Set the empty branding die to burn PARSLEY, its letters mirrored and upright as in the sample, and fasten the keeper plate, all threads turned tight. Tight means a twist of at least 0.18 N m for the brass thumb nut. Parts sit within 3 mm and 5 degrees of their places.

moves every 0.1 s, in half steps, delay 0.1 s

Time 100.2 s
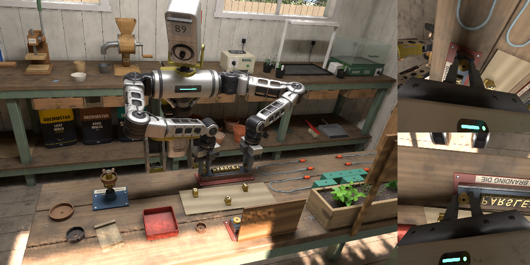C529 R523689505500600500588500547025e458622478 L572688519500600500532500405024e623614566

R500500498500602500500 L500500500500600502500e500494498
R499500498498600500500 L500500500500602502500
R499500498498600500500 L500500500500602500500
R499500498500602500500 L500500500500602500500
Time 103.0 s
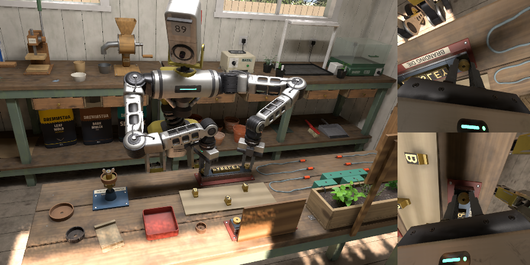C529 R523689505500600500442500581025e455647485 L572688518500600500594500465024e622607564

hold
L500500500500500500500
hold
R500500500500500500510 L500500500500496500510
R500500500500500500508 L500500500500484500508
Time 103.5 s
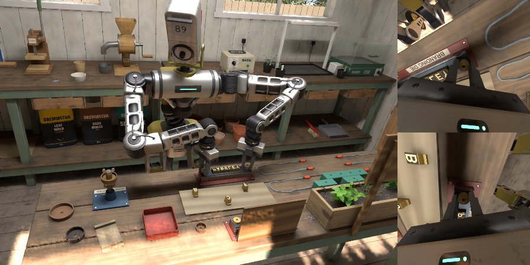C529 R523689505500600500442500581030e455647485 L572688518500600500592500462024e622607564

L500500500500466500500
L500500500500436500500e500498500
R500500500500498500500 L500500500500410500500
R500500500500484500500 L500500500500400500500
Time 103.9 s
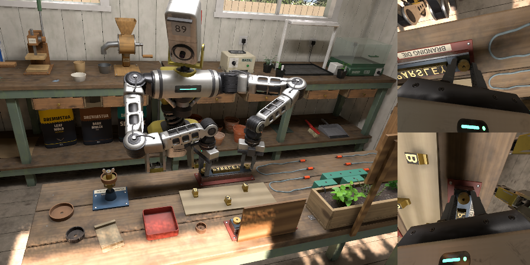C529 R523689505500600500442500581033e455647485 L572688518500600500600500498032e622607564

R500500500500466500500 L500502500500398500500
R500500500500438500500 L500500500500398500500e501500502
R500500500500414500500 L500500500500398500500
R500500500500402500500 L500500500500398498500
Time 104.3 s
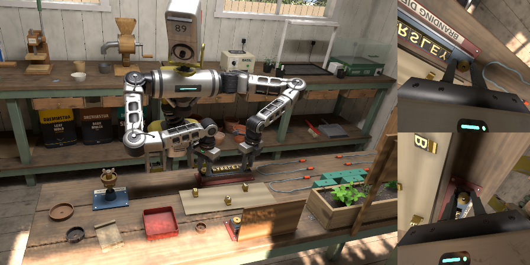C529 R523689505500600500417500555033e455645484 L572688519499600500573500568032e622608565

R500500500500400500500 L500500500500398498500
R500500500500400500500 L500500500500398500500e498502500
R500500500500400500500 L500500500500398500500
R500500500500400500500 L500498500500398500500
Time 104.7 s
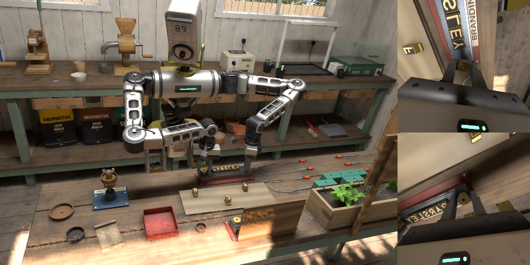C529 R523689505500600500401500483033e455640482 L572689519500600500504500600032e622609565

R500500500500400500500 L500500500500396500500
R500500500500400500500 L500500500500396500500e501502502
R500498498500400500500 L500500500500398500500
R500500500500398500500 L500500500500398498500
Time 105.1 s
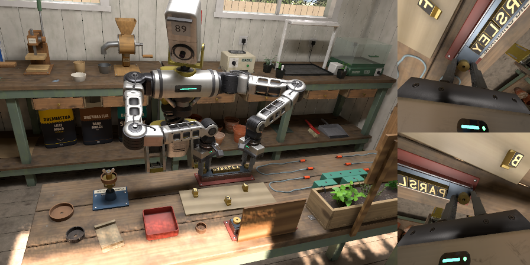C529 R523689505500600500441500419033e455635480 L572688518499600500432499573032e622610565

R500500500500398500500 L500502500500398498500
R500500500500400500500 L500500500500398500500e500500502
R500500500500400500500 L500500500500398500500
R500500502500400502500 L500500500500398500500
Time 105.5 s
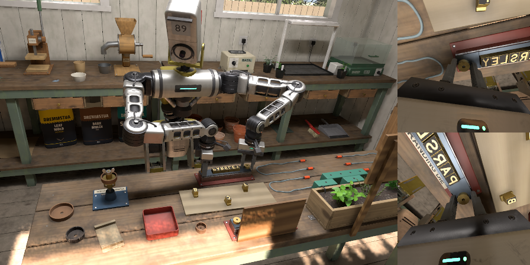C529 R523689505500600500513500401033e456630479 L572688519500600500400500505032e622611566

R500500500500400500500 L500500500500396500500
R500500500500400500500 L500500500500396500500e502502500
R500500500500400500500 L500500500500398498500
R500500500502400500500 L500500500500398498500
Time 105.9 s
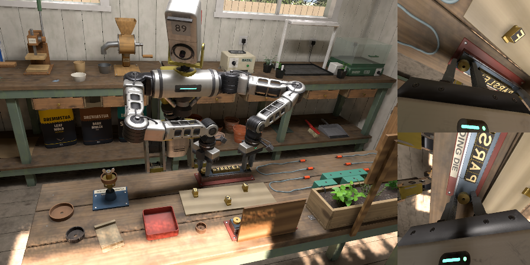C529 R523689505500600499578500438033e456626478 L572688518500600500426500433032e622612566

R500500500502400500500 L500500500500398500500
R500500500500398500500 L500500500500398500500e502500500
R500500500500398500500 L500500500500398500500
R500500500500400500500 L498500500500398500500
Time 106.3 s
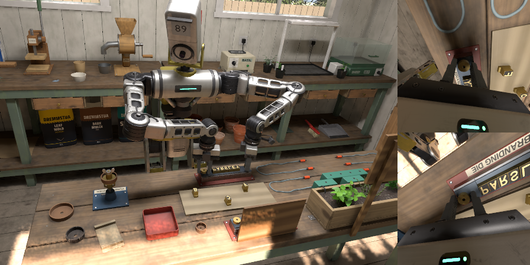C529 R523689505500600500600500510033e457623478 L572689518500600500495500400032e623613566

R500500500500400500500 L500500502500404500500
R500500500500400500500 L500500500500440500500
R500498500500400500500
R500500500500400500500
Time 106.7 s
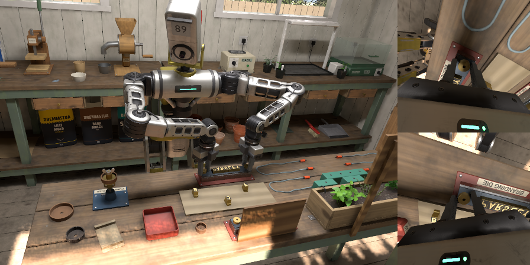C529 R523689505500600500565500576033e458621478 L572689519500600500548500412032e623615567

R500500500500406500500 L500500500500500500500
R500500500500442500500
R500500500500480500500
hold
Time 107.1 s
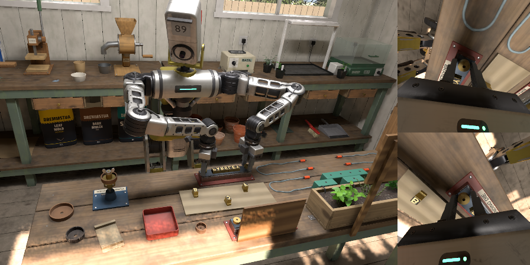C529 R523689505500600500516500599033e458619478 L572689519500600500548500413032e623615567

hold
R500500500500516500467 L502500499500500500468
R500500500500536500500
R500500500500564500500
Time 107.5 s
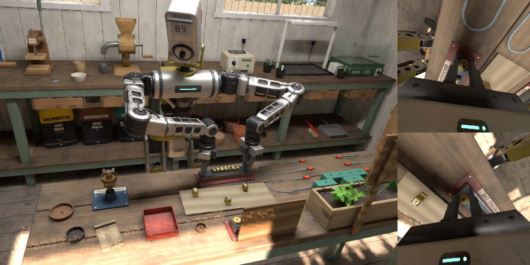C529 R523689505500600500524500597024e458619478 L572689518500600500548500412024e623615567

R500500500500588500500 L500500500500502500500
R500500498500598500500 L500500500500516500500e499494496
R500500498500600500500 L500500500500534500500
R500500498500600500500 L500500500500564500500
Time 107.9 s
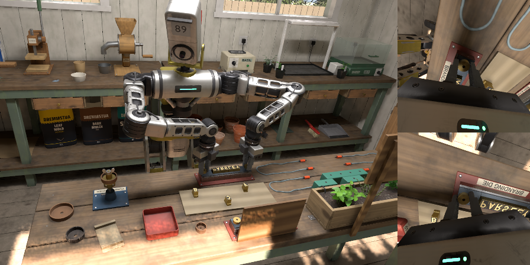C529 R523689505500600500578500562024e458621478 L572689518500600500541500409024e623614567

R500500498500600500500 L500500500500588500500
R499500498500600500500 L500500500500600500500e501492496
R499500498500600500500 L500500500500602500500
R499500498500602500500 L500500500500602500500
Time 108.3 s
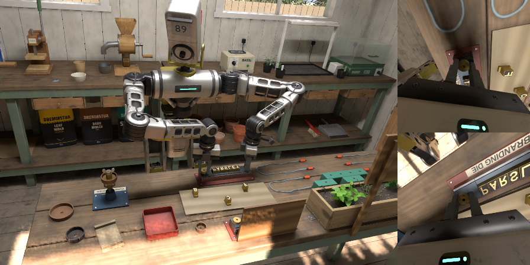C529 R523689505500600500600500491024e457624478 L572689519500600500475500403024e622613566

R499500498500602500500 L500500500500602500500
R499500498500600500500e498510501 L500500500500602500500e500492498
R499500498500600500500 L500500498500602502500
R498500500500600500500 L500500498500602502500
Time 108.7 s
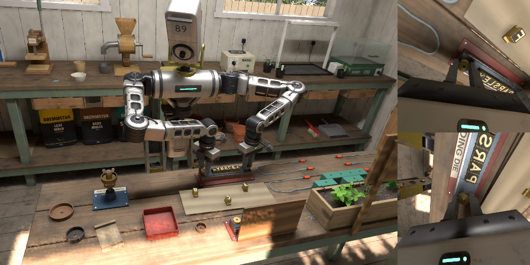C529 R523689505500600500566500424024e457626478 L572689519500600500415500448024e622612566

R498500500500600500500 L500500498500602502500
R498500500500600500500 L500500498500602502500e498494500
R498500500500600500500 L500500498500602502500
R498500500500600500500 L500500498500604502500
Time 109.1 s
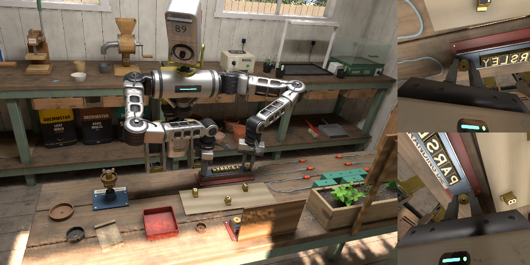C529 R523689505500600500495500400024e456630479 L572689519500600501403500523024e622611565

R498500500500600500500 L500500498500604502500e500492500
R498500500500602500500e496526507 L500500498500602502500
R498500500500602500500 L500500500500602502500
R498502500500600500500 L500500500500602500500
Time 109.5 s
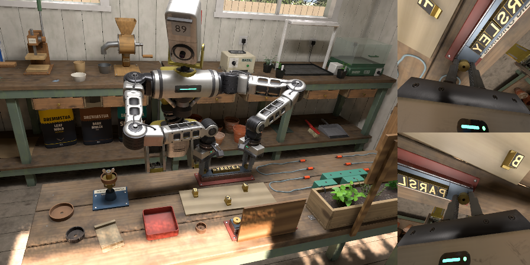C529 R523689505500600500427500432024e455634480 L572689519500600500447500585024e622610565

R498502500500600500500 L500500500500602500500
R498502500500600500500 L498500500500602500500e499492496
R498502500500600500500 L500500500500602500500
R500502500500600500500 L500500500500602502500
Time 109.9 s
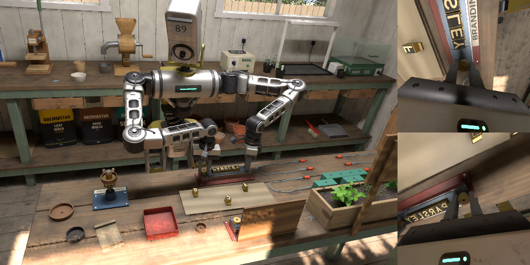C529 R523689505500600500400500501024e455639482 L573689519500600500522500598024e622609565

R500502500500600500500 L500500500500602502500
R500502500500600500500 L500500500500602500500e497494495
R500502500500594500500 L500500500500602500500
R500502500500558500500 L500500500500602500500
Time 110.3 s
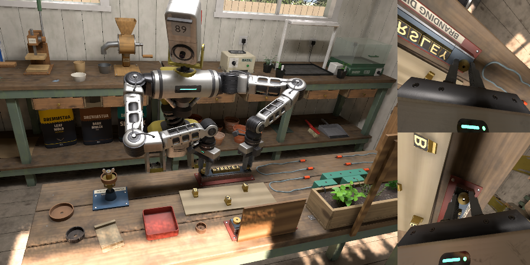C529 R523689505500600500434500575024e455646485 L572689518500600500589500546024e622608564

R500502500500520500500 L500500500500604502500e500492500
L500500500500604502500
L500500500500594500500
L500500500500558500500
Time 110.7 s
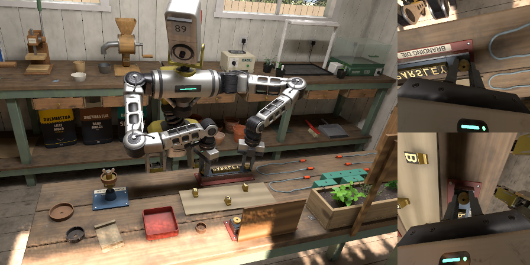C529 R523689505500600500441500581024e455647485 L572689518500600500598500480024e622607564

hold
L500500500500504500500
hold
hold
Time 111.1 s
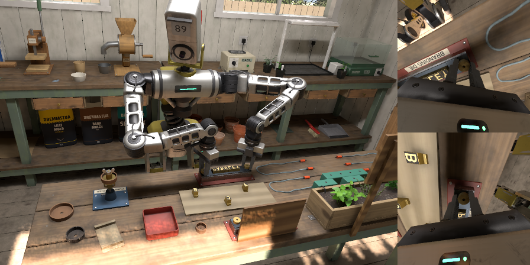C529 R523689505500600500441500581024e455647485 L572689518500600500593500463024e622607564

R500502500500500500510 L500500500500484500510
R500502500500496500508 L500500500500464500508
R500500500500484500500 L500500500500432500500e500496500
R500498500500466500500 L500500500500404500500
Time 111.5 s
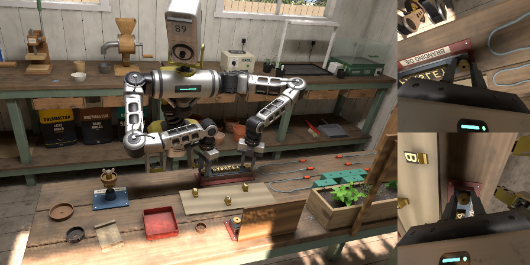C529 R523690505500600500439500579032e455647485 L572689519500600500598500482032e622608564

R500500500500434500500 L500500500500394500500
R500500500500406500500 L500500500500392500500
R500500500500396500500 L500500500500390500500e501502502
R500500500500392500500 L500500500500390500500
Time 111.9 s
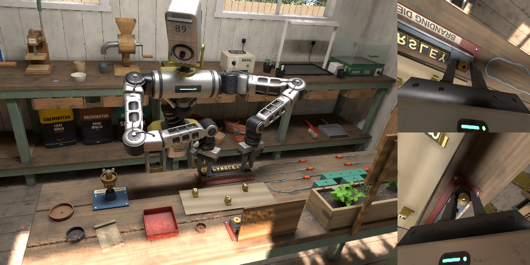C529 R523689505500600500406500535032e455643483 L572689518500600500581500559032e622609564

R500500500500392500500 L500500500500390500500
R500500500500392500500 L502500500500390500500
R500500500500392500500 L500500500500390500500e498504500
R500500500502392500500 L498500500500390500500
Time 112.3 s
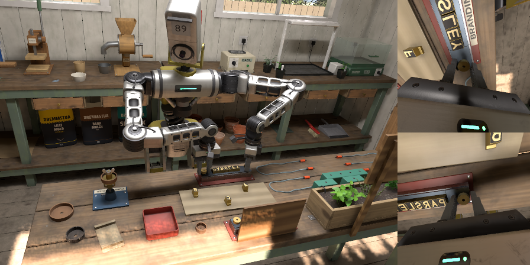C529 R523689505500600500411500455032e455637481 L573689519500600500510500599032e622610565

R500498500502394500500 L500500500500390500500
R500498500500394500500 L502500500502390500500e501502502
R500500500500392500500 L500500500502392500500
R500502500500392500500 L498500500500392498500
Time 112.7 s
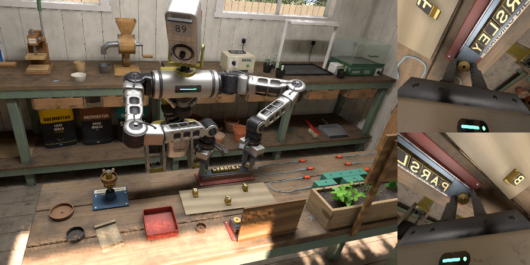C529 R523689505500600500471500404032e456633480 L573689518499600500433499574032e622611566

R502500500500392500500 L500500500500390498500
R500498500500392500500 L500500500500390500500e498500500
R500500500500392498500 L500500500500390500500
R500500500502392500500 L500500500500390500500
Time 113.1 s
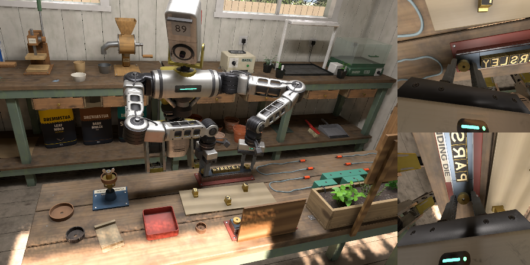C529 R523689505500600500551500414032e456628479 L572689519500600500400500500032e622612566

R500500500500392500500 L500500500500390498500
R500500500500392500500 L500500500500390498500e500504498
R500500500500394500500 L500500500500390500500
R500500500500394500500 L500500500500390500500
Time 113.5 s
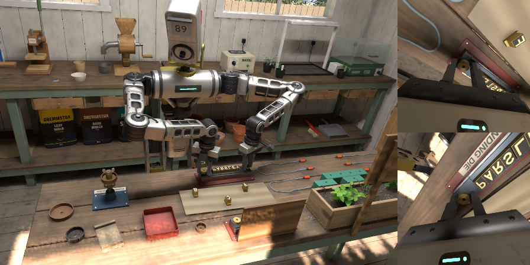C529 R523689504500600500598500478032e457625478 L572689518500600500433500426032e622613566

R500500500500392500500 L500500500500392500500e500500498
R500500500500392500500 L500500500500392500500
R500500500500392500500 L500500500500390500500
R500500500500392500500 L500500500502398500500
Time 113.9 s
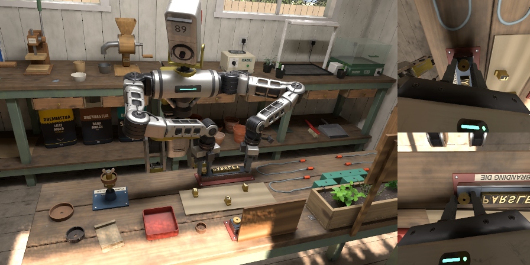C529 R523689505500600500583500557032e457622478 L572689518500600500509500400032e623613566

R500500500500392500500 L500500500500436500500
R500500500500400502500
R500500500500438502500
L500500500500500500500
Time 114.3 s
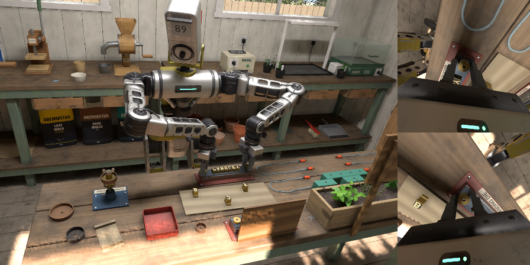C529 R523689505500600500522500598032e458619478 L572689519500600500547500411032e623615567

hold
R500500500500500500500
hold
R500500500500502500468 L500500498500500500468
R500500500500516500500
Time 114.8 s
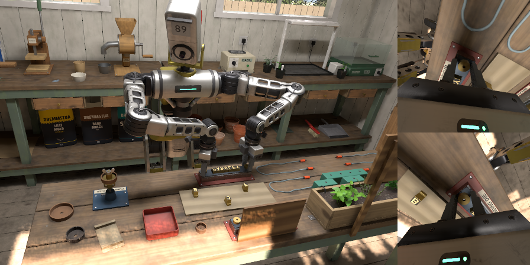C529 R523689505500600500518500598030e458619478 L572689519500600500547500412032e623615567

R500500500500534500500 L500500500500504500500
R500500500500564500500 L500500500500516500500
R500500500500590500500 L500500500500534500500e497492493
R500500500500602500500 L500500500500564500500
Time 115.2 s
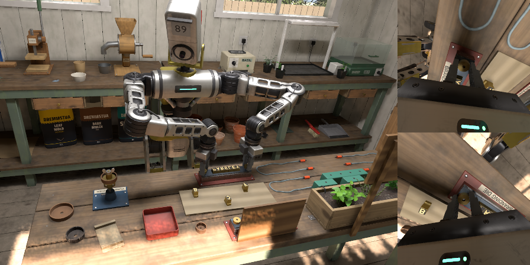C529 R523689505500600500552500585025e458620478 L572689519500600500539500408025e623615567

R500500498500604500500 L500500500500592500500
R500500498500604500500 L500500500500604500500
R500500498500604500500 L500500500500606500500
R499500498500604500500 L500500500500606500500e501492496
